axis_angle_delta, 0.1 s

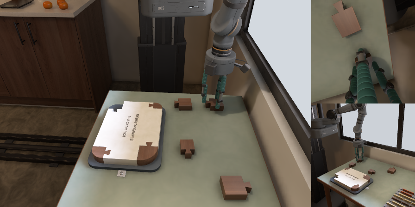R 404 157 35, 0 0 -100, -96 -27 0, 51. Base. Camera 1110 -109 567, -80 5 -60, 7 100 -1

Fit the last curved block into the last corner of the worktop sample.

position: 0.0 -0.1 1.8; rotation: 0.01 -0.05 1.00 0.3; gripper: 4.1
